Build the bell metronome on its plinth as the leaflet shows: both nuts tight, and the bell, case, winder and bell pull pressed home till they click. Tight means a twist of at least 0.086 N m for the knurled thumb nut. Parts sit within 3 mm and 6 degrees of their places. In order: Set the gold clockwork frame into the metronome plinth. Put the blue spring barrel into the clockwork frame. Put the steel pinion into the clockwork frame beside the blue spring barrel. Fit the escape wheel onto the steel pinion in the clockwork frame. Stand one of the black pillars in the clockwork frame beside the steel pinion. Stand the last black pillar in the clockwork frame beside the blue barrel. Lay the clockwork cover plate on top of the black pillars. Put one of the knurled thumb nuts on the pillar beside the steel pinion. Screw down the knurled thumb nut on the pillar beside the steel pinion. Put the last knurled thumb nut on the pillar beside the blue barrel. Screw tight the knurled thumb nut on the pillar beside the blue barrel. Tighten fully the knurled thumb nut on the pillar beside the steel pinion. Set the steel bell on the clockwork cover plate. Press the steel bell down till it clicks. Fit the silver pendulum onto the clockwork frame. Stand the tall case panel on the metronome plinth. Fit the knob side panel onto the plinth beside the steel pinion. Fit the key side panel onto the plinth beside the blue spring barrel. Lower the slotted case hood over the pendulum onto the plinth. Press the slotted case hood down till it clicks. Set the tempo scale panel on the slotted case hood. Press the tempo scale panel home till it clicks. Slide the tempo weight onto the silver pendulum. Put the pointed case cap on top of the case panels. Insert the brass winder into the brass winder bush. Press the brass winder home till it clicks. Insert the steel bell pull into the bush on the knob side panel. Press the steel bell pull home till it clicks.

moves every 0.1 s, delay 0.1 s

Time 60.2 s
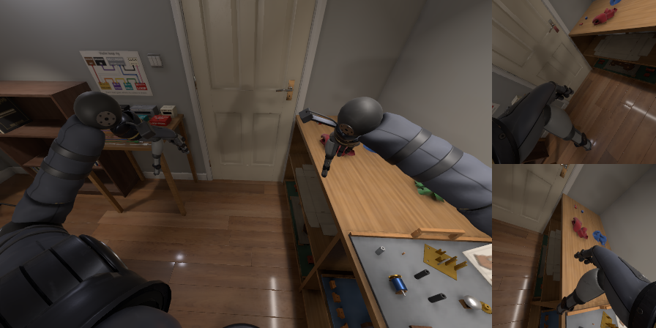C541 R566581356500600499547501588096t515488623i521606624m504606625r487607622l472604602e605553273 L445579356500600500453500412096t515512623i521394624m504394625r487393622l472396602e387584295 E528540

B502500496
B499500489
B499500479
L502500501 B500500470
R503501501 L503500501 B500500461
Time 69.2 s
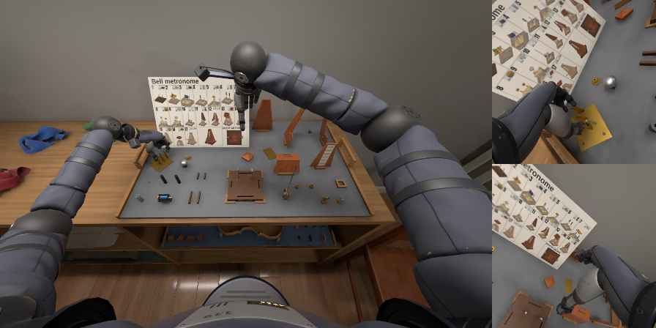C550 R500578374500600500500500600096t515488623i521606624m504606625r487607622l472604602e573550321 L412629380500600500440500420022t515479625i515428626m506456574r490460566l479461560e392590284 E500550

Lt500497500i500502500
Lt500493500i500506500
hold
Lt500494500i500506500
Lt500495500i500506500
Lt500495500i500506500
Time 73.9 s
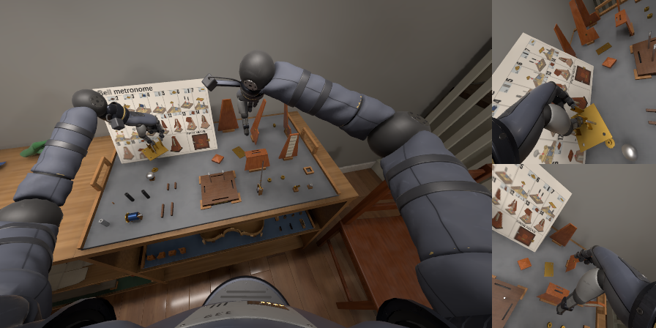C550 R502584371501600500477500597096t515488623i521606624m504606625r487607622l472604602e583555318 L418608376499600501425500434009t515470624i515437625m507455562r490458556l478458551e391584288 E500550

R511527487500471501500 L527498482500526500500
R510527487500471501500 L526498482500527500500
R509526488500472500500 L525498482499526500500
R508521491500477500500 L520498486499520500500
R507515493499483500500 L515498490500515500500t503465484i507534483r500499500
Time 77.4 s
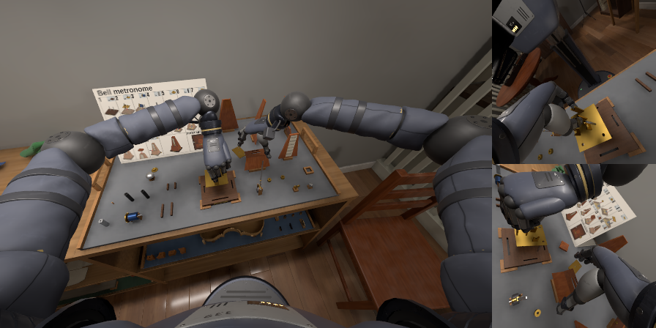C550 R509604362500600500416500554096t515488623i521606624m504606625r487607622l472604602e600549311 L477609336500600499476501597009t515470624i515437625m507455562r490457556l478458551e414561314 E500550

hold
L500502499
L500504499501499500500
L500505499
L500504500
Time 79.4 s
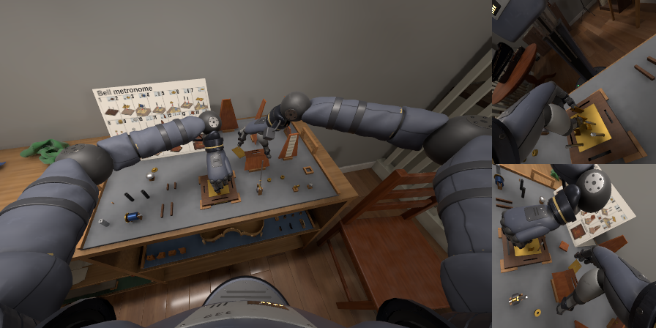C550 R509604362500600500416500554096t515488623i521606624m504606625r487607622l472604602e600549312 L477625336500600500475500597009t515470624i515437625m507455562r490457556l478458551e415568313 E500550

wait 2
Lt504473489i505526489
Lt501490498i501509498
Lt500501500i500499500
Lt500502500i500498500
Lt500503500i500497500
Lt500504500i500497500
Lt500506500i500494500m500501505r500500503l500502503
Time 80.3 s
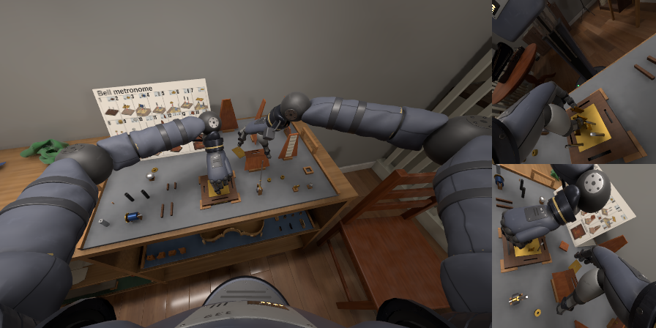C550 R509604362500600500416500554096t515488623i521606624m504606625r487607622l472604602e600549312 L477625336500600501475499597013t514472624i515434626m507455562r490457556l478458551e415568313 E500550

L500500499t501504500i500496500m500501506r500501504
Lm500500507r500502507l501502506
Lm500500506r500501504l501501503
L500498500m500500502r500499504
L500490500m500500502r500500502l500500502
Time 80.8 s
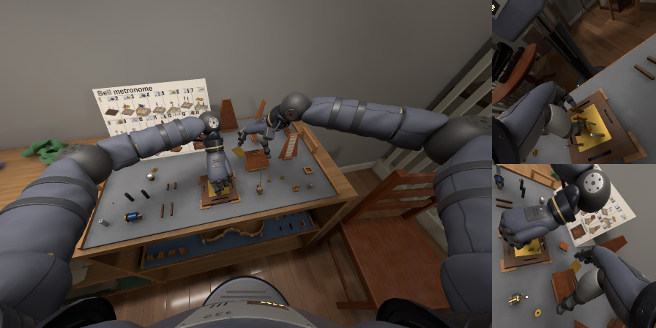C550 R509604362500600500416500554096t515488623i521606624m504606625r487607622l472604602e600549312 L477625336500600501475499597020t515477624i515429626m507456570r490459562l479460556e415568313 E500550

L500481500m499500502
L500473500m499501503r500501501
L500470500m500500502r500501501l500500502
L500480500m500500502r500501501
L500492500r500501501
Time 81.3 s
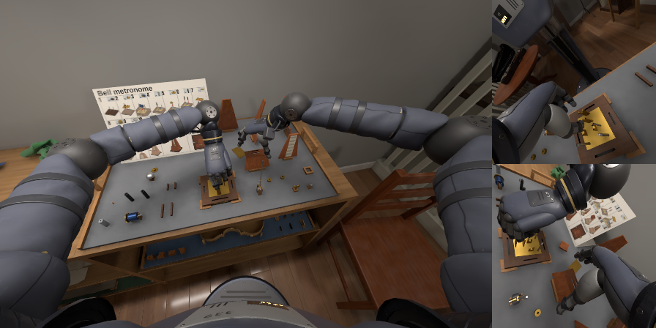C550 R509604362500600500416500554096t515488623i521606624m504606625r487607622l472604602e600549312 L477614336500600501475499597020t515477624i515429626m506457573r490459565l478461559e414563314 E500550

hold
hold
B500500501
B500500510
B500500528
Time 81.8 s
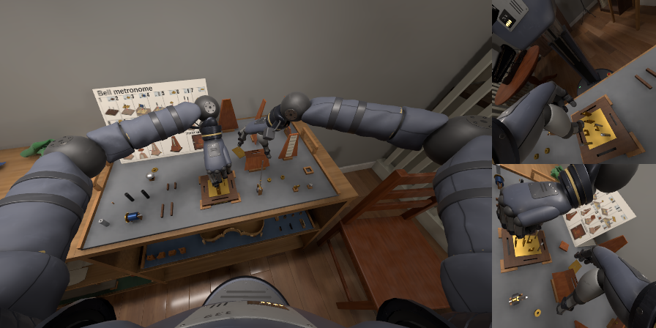C550 R509604362500600500416500554096t515488623i521606624m504606625r487607622l472604602e600549311 L477613336500600501475499597020t515477624i515429626m506457574r490460566l478461559e414563314 E500550

R498500500 B500500546
R496500500 L497501500 B500500556
B500500556
L499500499 B500500548
B500500532
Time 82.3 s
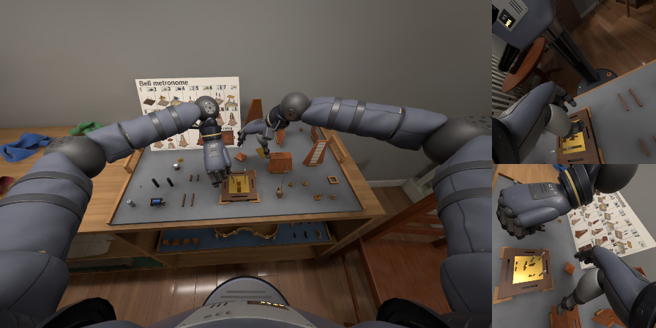C550 R509604362500600500416500554096t515488623i521606624m504606625r487607622l472604602e602549310 L477613336500600500475500597020t515477624i515429626m506457574r490460566l478461559e416563315 E500550

B500500513
R503500500 L503499500
hold
hold
hold
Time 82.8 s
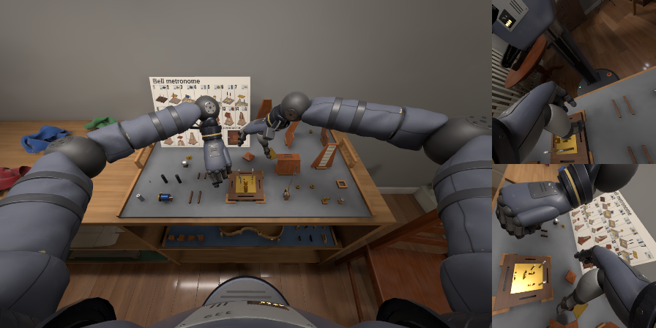C550 R509604362500600500416500554096t515488623i521606624m504606625r487607622l472604602e600549312 L477613336500600501475499597020t515477624i515429626m506457574r490460566l478461559e413563313 E500550

Re500494501
R500500499e497472501 L498500500500497500500t500502500i500498500e500500501
R501499500e496470501 L497500499500494500500
R501499500e498485500 L496500499500493500500t500502500
Re499495500 L496501499500493500500
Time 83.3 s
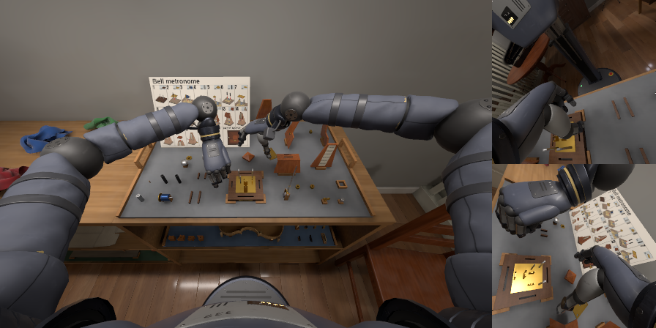C550 R510604362500600500416500554096t515488623i521606624m504606625r487607622l472604602e599541312 L476613336500600500470500595022t515479624i515427626m506457575r490460566l478461559e412563313 E500550

L497501500500495500500
L499500500
hold
hold
R509493495500502500500
R520486490500505500500
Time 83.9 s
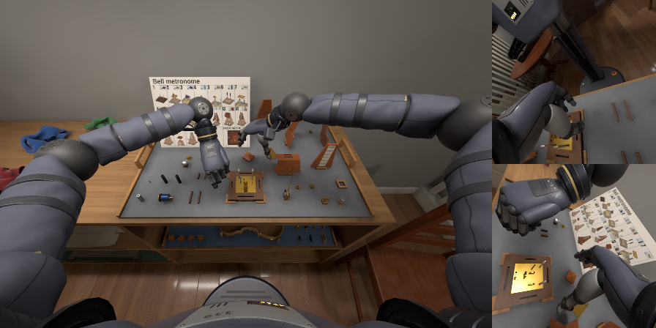C550 R510605362500600500416500554096t515488623i521606624m504606625r487607622l472604602e599540312 L475614336500600500465500594023t515479624i515427626m506456575r490460566l478461559e410564312 E500550

R533478484500508500500
R541472480500510500500
R544469478500512500500
R544469478500512500500
R544469478499512500500
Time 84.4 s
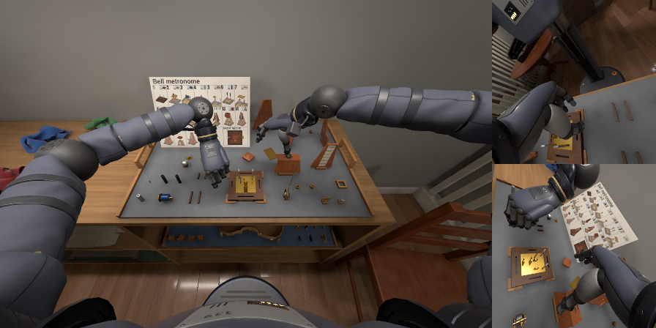C550 R529591352500600501426499568096t515488623i521606624m504606625r487607622l472604602e619533295 L475613336500600500465500594023t515479624i515427626m506456575r490460566l478461559e410564312 E500550

R544469478499512500500
R544470478499511499500e527495458
R543471478499511499500e524497458
R535475482499509500500
R525482487499507500500
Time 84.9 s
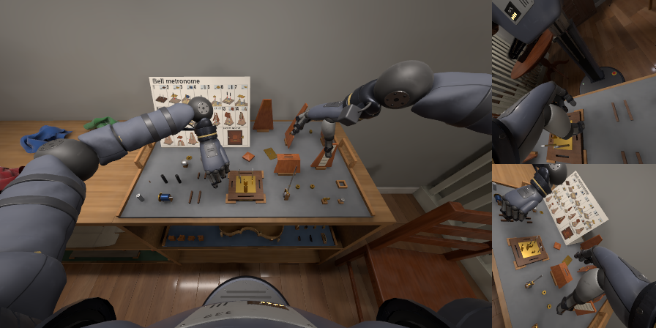C550 R552575341500600500442500582096t515488623i521606624m504606625r487607622l472604602e633532273 L475613336500600500465500594023t515479624i515427626m506456575r490460566l478461559e410563312 E500550

R513491494
R504497499
R500500501500500499500
hold
hold
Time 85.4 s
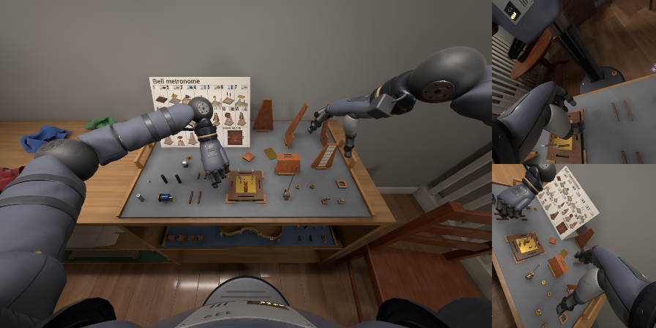C550 R557572339500600500446500584096t515488623i521606624m504606625r487607622l472604602e635532270 L475614336500600500465500594023t515479624i515427626m506456575r490460566l478461559e410564312 E500550

R500499499
R499500499499500501500
R495501498498501504500
R490501495497502507500
R485501492494503510500
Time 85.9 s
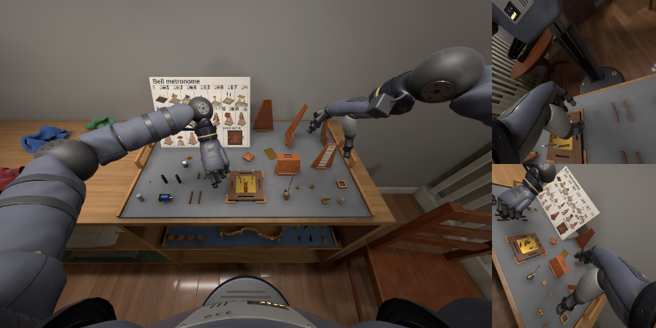C550 R556572338498600499446500584096t515488623i521606624m504606625r487607622l472604602e635533270 L475613336500600500465500594023t515479624i515427626m506456575r490460566l478461559e410564312 E500550

R481501489492504514500
R476500487489506518500
R472498485486508521500
R470495483483509524500
R468491482480510527500
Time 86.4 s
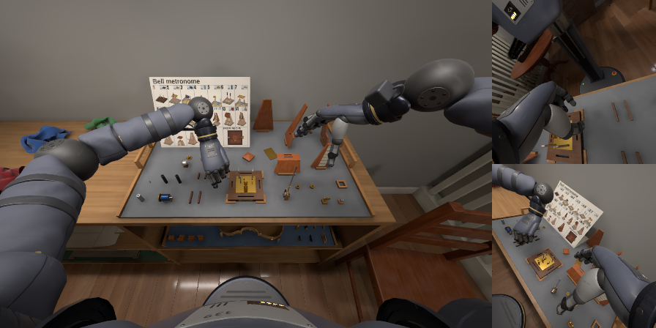C550 R544572331470594483455501589096t515488623i521606624m504606625r487607622l472604602e635535271 L475613336500600500465500594023t515479624i515427626m506456575r490460566l478461559e410564312 E500550

R467487482476512530500
R468482483472514532500
R471477486468516533500
R476473490464518534500
R481471496459519535500
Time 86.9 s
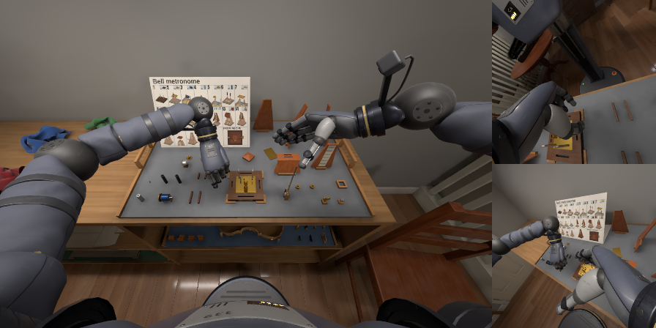C550 R525562321422549462471525592096t515488623i521606624m504606625r487607622l472604602e636539270 L475613336500600500465500594023t515479624i515427626m506456575r490460566l478461559e410564312 E500550

R487470503455519536500
R494472511451520537500
R502478519447521537500
R510487524444522538500
R518497529442522538500
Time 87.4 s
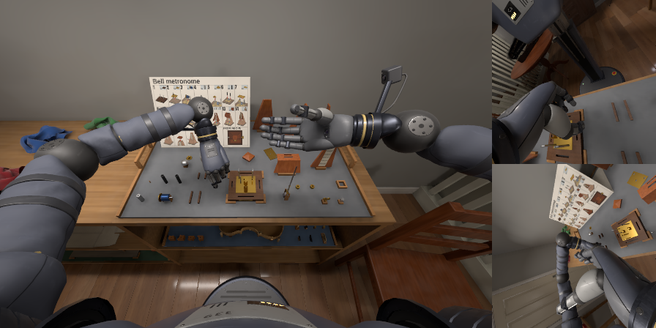C550 R519544326407464493466575557096t515488623i521606624m504606625r487607622l472604602e637545268 L475613336500600500465500594023t515479624i515427626m506456575r490460566l478461559e410564312 E500550

R523506532444521536500
R526507535452520531500
R526502536464518526500
R526496537472516521500
R525496535475514519500e498499505
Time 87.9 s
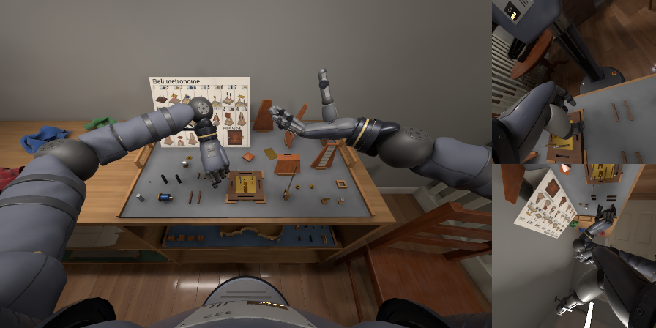C550 R534544349455449573426568503096t515488623i521606624m504606625r487607622l472604602e637549267 L475613336500600500465500594023t515479624i515427626m506456575r490460566l478461559e410564312 E500550

R525496532476513519500e499500505
R524501528475512519500e498502505
R522501524475512519500e498501506
R519504519474511519500e498499506
R516506515474509519500e498499505
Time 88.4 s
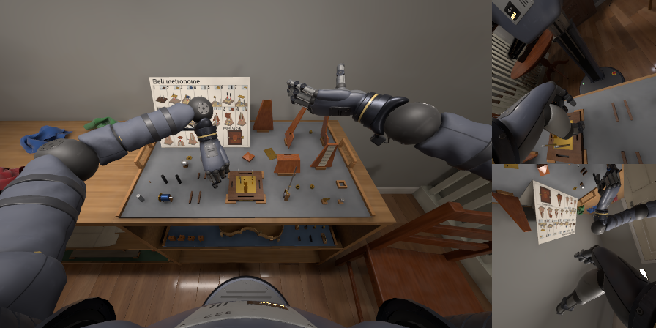C550 R548545366489480597408538497096t515488623i521606624m504606625r487607622l472604602e636549270 L475613336500600501465500594023t515479624i515427626m506456575r490460566l478461559e410564312 E500550

R513506511475507518500e499500504
R510507507476506517500
R507507503476505517500
R504509500474505517500
R502519496469506515500e496500508
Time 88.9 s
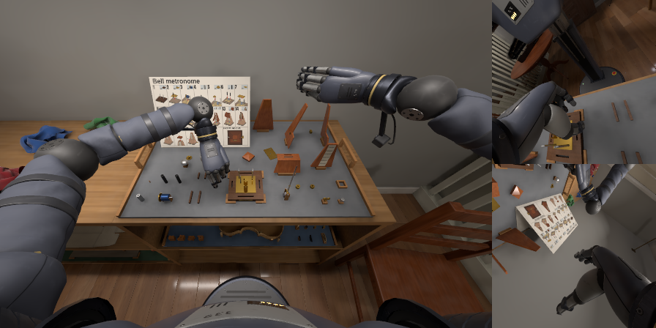C550 R554550370500521598400508498096t515488623i521606624m504606625r487607622l472604602e635548271 L475613336500600500465500594023t515479624i515427626m506456575r490460566l478461559e410563312 E500550

R500530491463507512500e495503512
R498535486461507510500e494502514
R498532481463507507500e494502512
R497527477466506505500
R497522475469505504500
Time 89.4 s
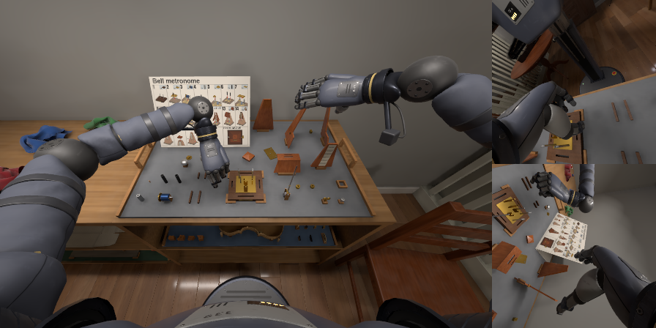C550 R554566363501576565401490512096t515488623i521606624m504606625r487607622l472604602e633549277 L475613336500600500465500594023t515479624i515427626m506456575r490460566l478461559e410563312 E500550

R497517475472504503500
R497512477475503502500
R497508478478502501500
R498505481481502500500
R498503483485501500500
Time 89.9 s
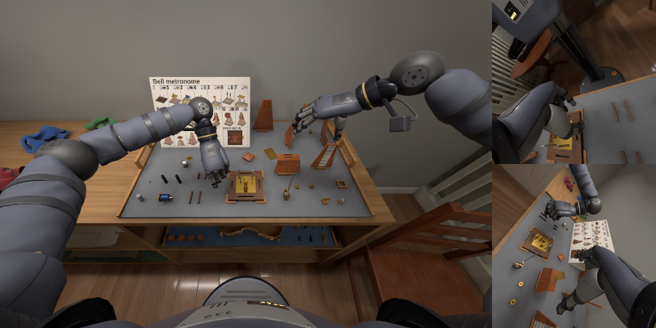C550 R553576348500598521403495523096t515488623i521606624m504606625r487607622l472604602e631549281 L475614336500600500465500594023t515479624i515427626m506456575r490460566l478461559e410564312 E500550

R498502487488500500500
R499501491491500500500
R500500494494500500500
hold
hold
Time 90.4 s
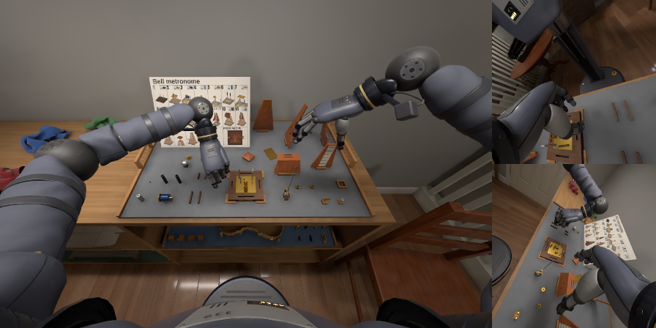C550 R552577341500600500403500525096t515488623i521606624m504606625r487607622l472604602e629549283 L475614336500600500465500594023t515479624i515427626m506456575r490460566l478461559e410564312 E500550

L500500499500499500500
L497500499500494500500
L493501499500488500500
L488502499500480500500
L485502498500474500500
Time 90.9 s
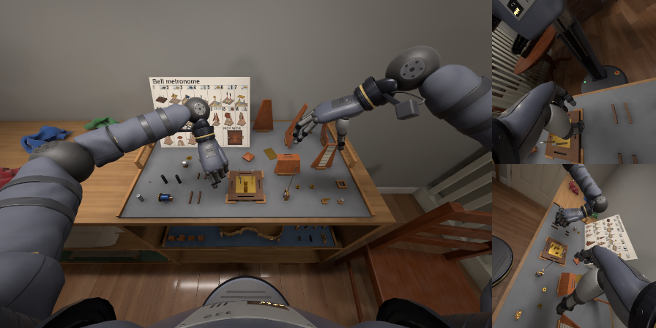C550 R552577341500600500403500525096t515488623i521606624m504606625r487607622l472604602e629549283 L474614336500600500457499590023t515479624i515427626m506456575r490460566l478461559e407564310 E500550

L483502497500472499500
L484502498500471499500
L484503498500471500500e469499474
L484503498500471500500e471495474
L484502498500471500500
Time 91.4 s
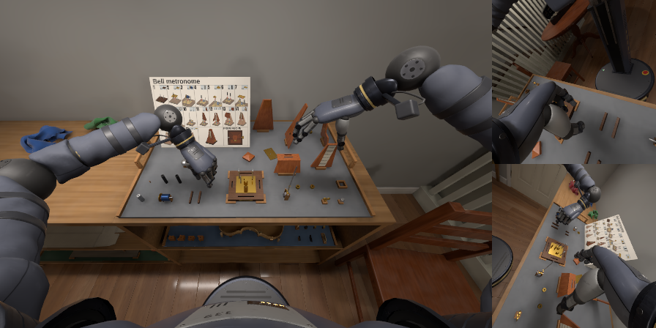C550 R552577341500600500403500525096t515488623i521606624m504606625r487607622l472604602e630549283 L466615335500600500418499557023t515479624i515427626m506456575r490460566l478461559e391565298 E500550

L484502497500472500500
L484503497500472500500
L484503498500471499500
L484502498500471499500
L484502498500472500500
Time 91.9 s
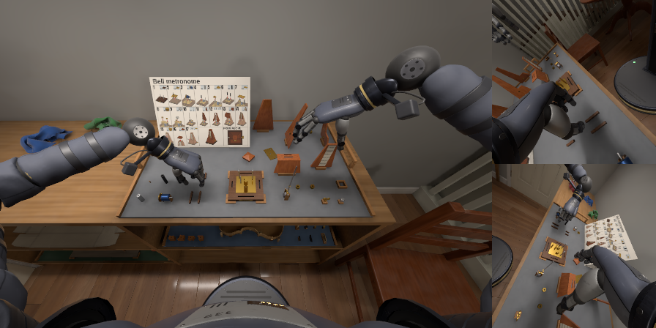C550 R552577341500600500403500525096t515488623i521606624m504606625r487607622l472604602e629549283 L456617333500600500400500501023t515479624i515427626m506456575r490460566l478461559e376562280 E500550

L484502498500472500500
L484503497500471500500
L484503497500471500500
L485502498500471500500
L485502498500471500500
